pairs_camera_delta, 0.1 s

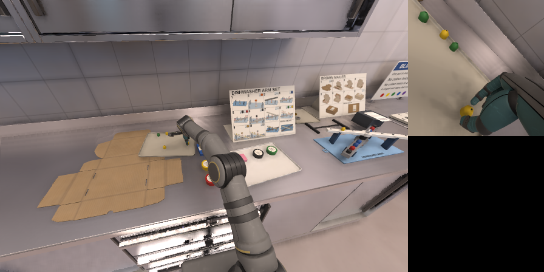R -95 32 852, 0 79 61, -2 -61 79, 13, tips 13 21 104, 13 57 105, 5 37 62. Base. Camera 564, 0 -80 -61

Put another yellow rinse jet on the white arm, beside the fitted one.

position x=-1 y=+5 z=+3 rotation rx=-0.4 ry=-0.4 rz=-0.3 grip=-7 thumb thumb_x=+0 thumb_y=+5 thumb_z=+0 index index_x=+0 index_y=-5 index_z=+0 middle middle_x=+0 middle_y=+0 middle_z=+0 | base forward=+0 left=+0 turn_left=+0.0
